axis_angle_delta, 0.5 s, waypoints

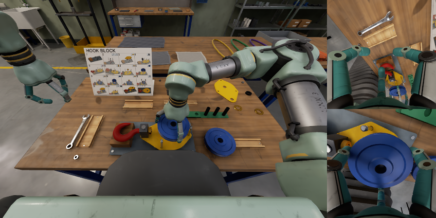R 357 -43 948, 1 1 -100, -26 -97 -1, 131, tips 0 -76 146, 62 35 147, -64 36 147. L 415 410 1055, 0 -1 -100, 100 9 0, 57, tips 0 36 138, 32 -18 138, -32 -18 138. Base. Head 0 50. Camera 103 2 1361, 64 0 -77, 0 -100 0

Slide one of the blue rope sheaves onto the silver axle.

right position: 0.0 0.0 -2.8; rotation: 0.08 -0.76 0.64 0.1; gripper: 11.5; thumb: -0.1 4.5 0.1; index: -4.5 -3.3 -0.4; middle: 5.2 -3.9 -0.7
left position: 0.0 0.0 0.0; gripper: 5.7; thumb: 0.0 0.0 0.0; index: 0.0 0.0 0.0; middle: -0.1 0.0 0.0
base: 0.0 0.0 0.0
